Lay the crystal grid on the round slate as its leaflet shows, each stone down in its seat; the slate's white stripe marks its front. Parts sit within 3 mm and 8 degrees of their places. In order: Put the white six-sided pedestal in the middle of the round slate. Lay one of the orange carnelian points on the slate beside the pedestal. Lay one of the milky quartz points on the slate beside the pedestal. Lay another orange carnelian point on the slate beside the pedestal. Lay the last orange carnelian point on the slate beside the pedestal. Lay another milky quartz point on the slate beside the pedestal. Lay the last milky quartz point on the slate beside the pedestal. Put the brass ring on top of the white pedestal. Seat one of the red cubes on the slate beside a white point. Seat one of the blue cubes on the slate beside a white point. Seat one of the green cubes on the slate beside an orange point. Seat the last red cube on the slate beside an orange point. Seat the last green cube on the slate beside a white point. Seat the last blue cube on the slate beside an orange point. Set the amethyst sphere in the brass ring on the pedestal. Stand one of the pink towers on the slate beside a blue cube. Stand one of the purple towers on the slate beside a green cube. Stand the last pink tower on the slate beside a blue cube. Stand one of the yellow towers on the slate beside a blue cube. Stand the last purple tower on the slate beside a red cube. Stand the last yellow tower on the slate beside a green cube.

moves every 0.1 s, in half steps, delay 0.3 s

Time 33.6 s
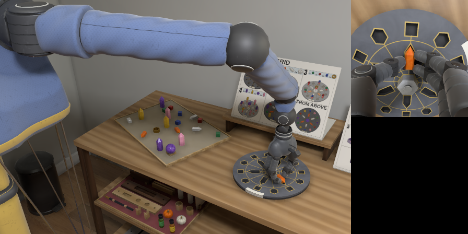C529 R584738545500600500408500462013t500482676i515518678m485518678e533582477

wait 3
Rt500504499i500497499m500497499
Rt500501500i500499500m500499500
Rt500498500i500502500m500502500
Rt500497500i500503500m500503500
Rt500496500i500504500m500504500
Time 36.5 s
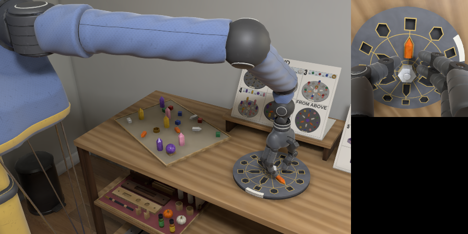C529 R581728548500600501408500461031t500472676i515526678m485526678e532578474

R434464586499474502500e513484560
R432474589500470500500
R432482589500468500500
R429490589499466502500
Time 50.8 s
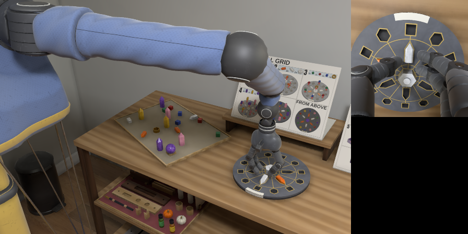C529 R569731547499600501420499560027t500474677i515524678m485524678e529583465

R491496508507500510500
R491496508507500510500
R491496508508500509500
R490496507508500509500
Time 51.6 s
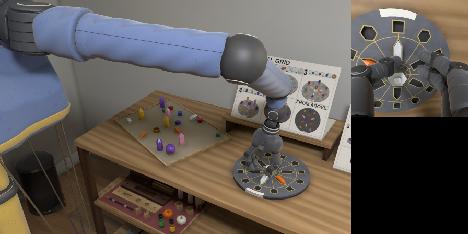C529 R565731551486598511421482559031t500473677i515526678m485526678e529585464

R497498500502500501500
R497500500
R497502500
R497502500
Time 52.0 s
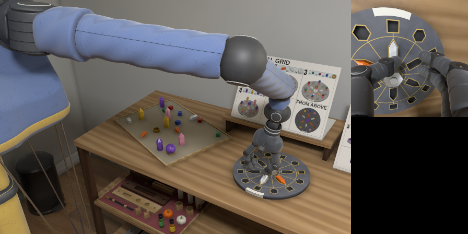C529 R564731552481597515422476558031t500473677i515526678m485526678e529585464

R497502500
R497502500
R496502499
R496502499
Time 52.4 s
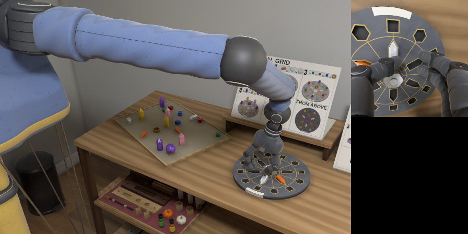C529 R564732552480597515422475558031t500473677i515526678m485526678e529586464

R496502499
R498502499
R498500499
hold
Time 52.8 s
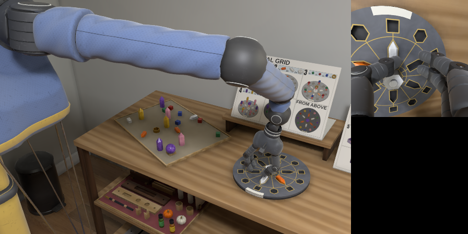C529 R564733552480597515422475558031t500473677i515526678m485526678e529586465

R497496500t500498501
hold
hold
hold
hold
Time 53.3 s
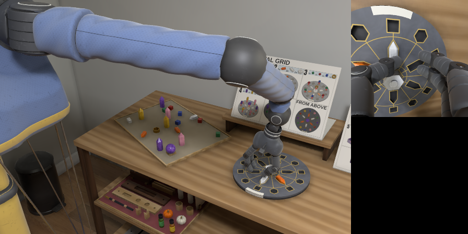C529 R564733552480597515422475558030t500473677i515526678m485526678e529587465

Rt500498500
R498498499
R501498496
R504498495
hold
R498498499
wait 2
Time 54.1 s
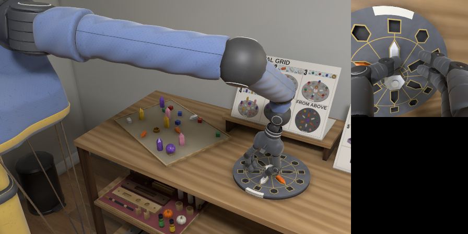C529 R565733551480597515422475558031t500473676i515526678m485526678e529587465

R498490499t500497501
R498486499
R499486494496500495500t500500501
R500490490491500488500t500501500
R502492487485500479500
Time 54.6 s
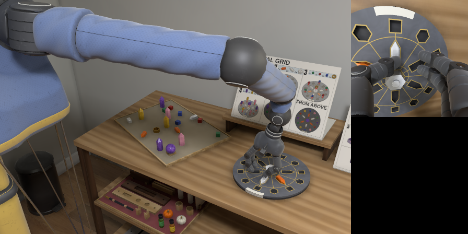C529 R565733551480597515422475558032t500472676i515526678m485526678e529586465

R506492485482500477500t500501499
R503492485484500478500
R502494487487500483500
R500496493493500490500
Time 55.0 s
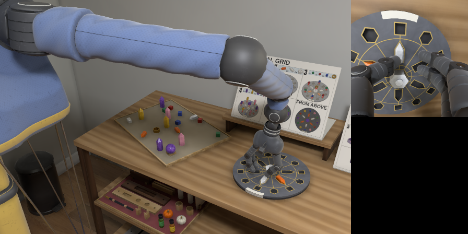C529 R566731549488599509421485559032t500472677i515526678m485526678e528585463

hold
hold
R496488502
R492476504
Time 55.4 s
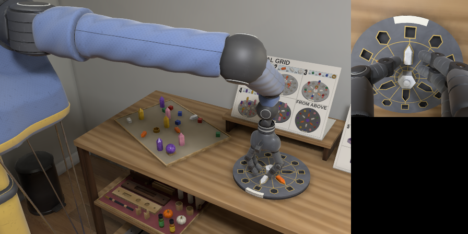C529 R568731546500600500420500560031t500472676i515526678m485526678e529584464

R485460514
R475450527
R460444548499494502500e507482518
R447444565499488502500e512482534
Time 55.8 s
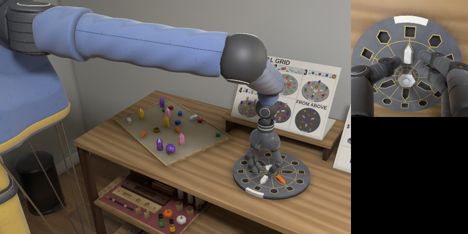C529 R567729546500600500420500560031t500472676i515526678m485526678e528584463

R437450578499482502500e516486546
R431460583499478502500
R428470584500474500500
R427478585500472500500
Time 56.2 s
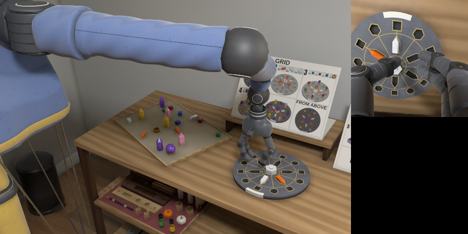C529 R560718556500600500417500556031t500472676i515526678m485526678e529580465

R426486587499470502500e517500577
R427494588499468502500e516504586
R427498588500466500500e513506584
R426500587500466500500e509508592
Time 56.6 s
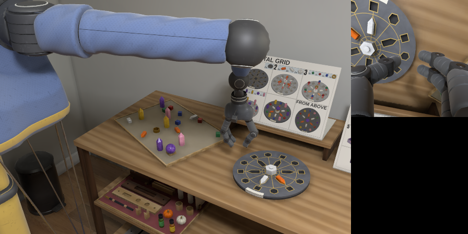C529 R546712573501600500409500540031t500472676i515526678m485526678e533579477

R427500588500468500500e507512592
R426498590500468500500e504510592
R427498588502468501500e500510594
R429496589502470501500e497504595
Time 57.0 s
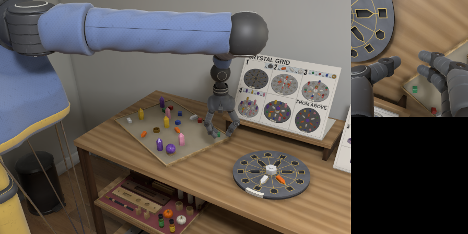C529 R531712592500600499401500517031t500472676i515526678m485526678e536579496

R429500589500472500500
R427504588500472500500
R427510588500474500500
R430516588500476500500e480518597
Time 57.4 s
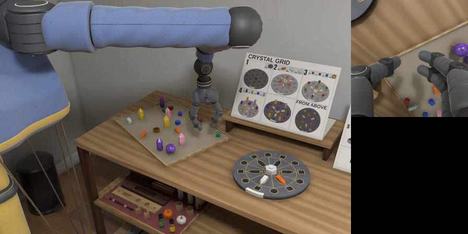C529 R516712612500600500400500494031t500472676i515526678m485526678e536580516

R431528583500478500500e474522603
R433538580502480501500e470526597
R438546574503484500500e467538588
R448550564501490498500
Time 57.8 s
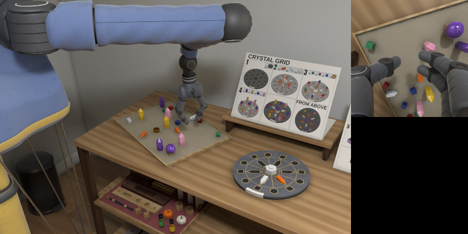C529 R501715631500600499403500475031t500472676i515526678m485526678e533584539

R460550548501494498500
R473546530
R485534514
R492522504
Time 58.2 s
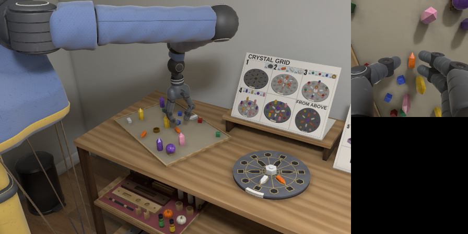C529 R490723645500600499407500464031t500472676i515526678m485526678e526590559

R497508500
hold
hold
hold
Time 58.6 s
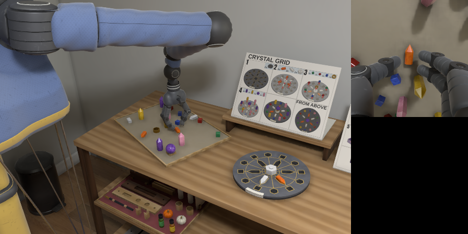C529 R485733651500600499407500462031t500472676i515526678m485526678e523596564

R497500500
R497504500502502501500
R497508500
R498508499
R497508500
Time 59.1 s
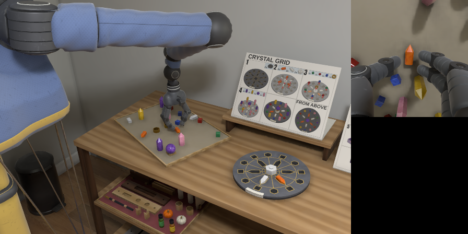C529 R485734651500600500407500463031t500472676i515526678m485526678e523596564

R497510500
R496510499
R497508498
R498506499
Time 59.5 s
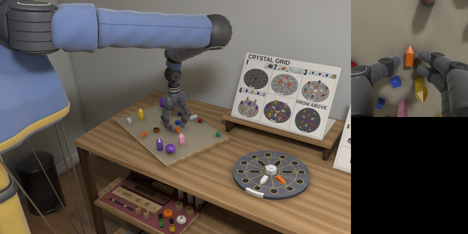C529 R485736651500600500407500463031t500472676i515526678m485526678e523598564

R499506502
R497506500
R497504500
R497502500
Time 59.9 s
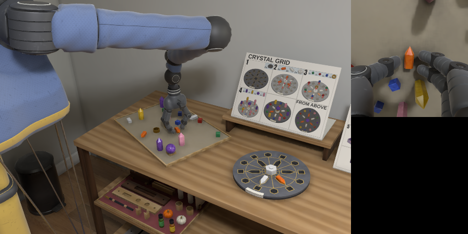C529 R485738651500600500407500463031t500472676i515526678m485526678e522600564

R497502500
R497498500
hold
hold
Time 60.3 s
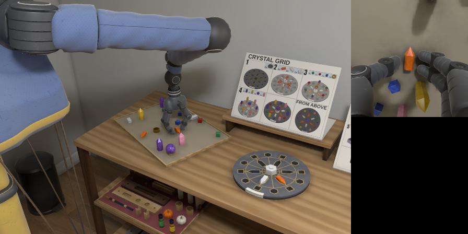C529 R485740651500600500407500463031t500472676i515526678m485526678e522601564

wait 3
R498496499
hold
R498494499t500503500i500496500m500497500
Rt500504500i500495500m500496500
Rt500504500i500495500
Rt500504500i500495500m500496500
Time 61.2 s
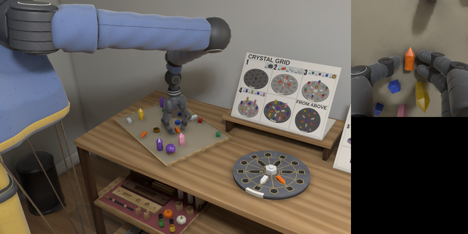C529 R485740651500600500407500463031t500472676i515526678m485526678e522601564

Rt500504500i500495500m500496500
Rt500504500i500495500m500496500
Rt500504500i500495500m500496500
Rt500504500i500495500m500496500
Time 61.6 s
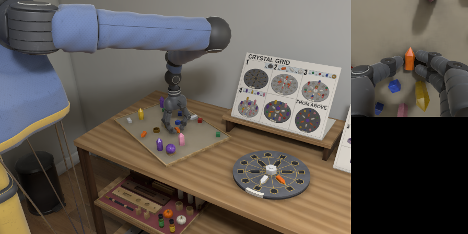C529 R485739651500600500407500463021t500477676i515520678m485522678e522600564

Rt500499500i500499499m500501500
Rt500503498i500497498m500498499
R497498500t500507497i500495497m500496498
Rt500509497i500493498m500494498
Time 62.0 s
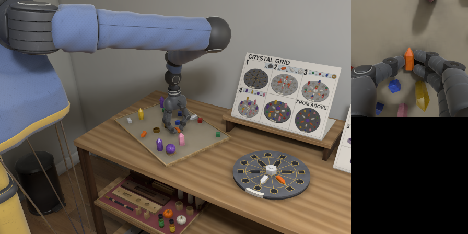C529 R485739651500600500407500463015t500480677i515517679m485519678e522600564

hold
hold
R497488500
R498476499
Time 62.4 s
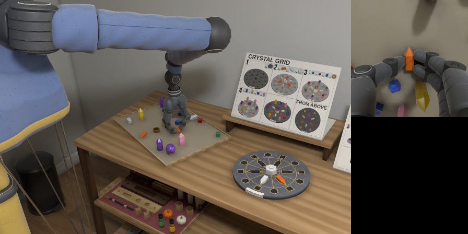C529 R485739651500600500407500463014t500481676i515516678m485518677e522600564

R506458492
R514442481500504500500
R531432465500514500500
R545430449500528500500
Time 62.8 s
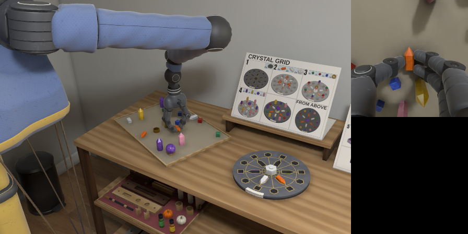C529 R485736651500600500407500463014t500481676i515516678m485518677e522599563

R560436435499540502500e532466419
R563446428499550502500e530472413
R570456422498560499500e527482403
R569468419498564499500e522492399
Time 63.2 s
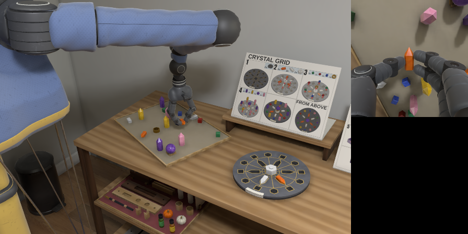C529 R492724644500600501404500474014t500481676i515516678m485518677e528592552

R570478415498568499500e518494399
R570484415500570500500e512496402
R570488415500572500500
R569492414500572500500
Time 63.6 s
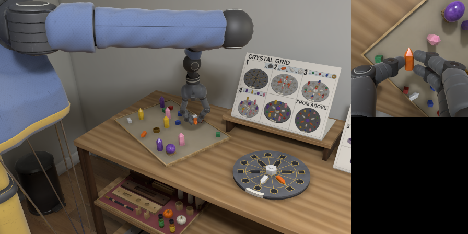C529 R509715625500600501402500521014t500481676i515516678m485518677e534587532

R569496414498572499500
R570496415498572499500
R571500413498570499500e495500416
R570504412498568499500e492500420
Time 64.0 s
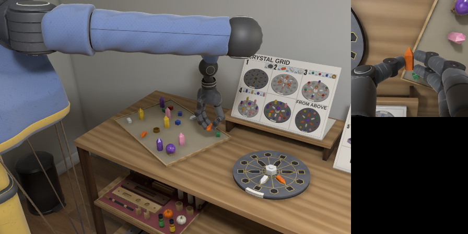C529 R524713607500600501427499568014t500481676i515516678m485518677e536586510

R569510414500564500500e490504423
R569518414500562500500e489504427
R567528415500558497500
R564538420500550497500
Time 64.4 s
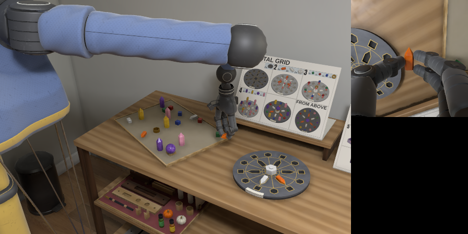C529 R540714588500600500470500595014t500481676i515516678m485518677e535586491

R556548427500540500500
R549552437500530500500
R536552455500516497500
R523548469e497516500
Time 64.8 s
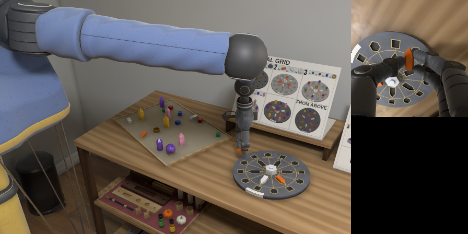C529 R555721571500600500510500600014t500481676i515516678m485518677e532588477

R509532484
R500520493
R497508498
hold
